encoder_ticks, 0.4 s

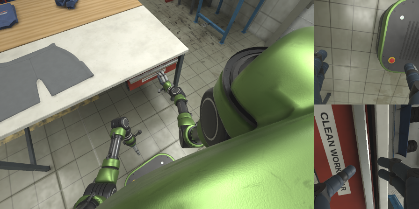R joints 31 4 67 58 -30 -71, 632 -423 740, 99 -2 14, -14 0 99, 38, tips 0 -28 146, 12 27 146, -12 27 146. L joints -35 6 72 23 -111 37, 340 -14 600, 0 0 -100, -100 0 0, 126, tips 0 75 145, 12 -74 147, -12 -74 147. Torso joints 557. Base. Head -34 62. Camera 86 -37 1544, 39 -26 -89, -56 -83 0
2406,2093,2811,2709,1706,1235,38,0,-28,146,12,27,146,-12,27,146,1645,2117,2870,2315,785,2474,126,0,75,145,12,-74,147,-12,-74,147,557,0,0,2048,1661,2756

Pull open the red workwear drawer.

2395,2130,2717,2924,1753,1027,38,0,-28,146,12,27,146,-12,27,146,1645,2117,2870,2315,785,2474,126,0,75,145,12,-74,147,-12,-74,147,557,0,0,2048,1661,2756
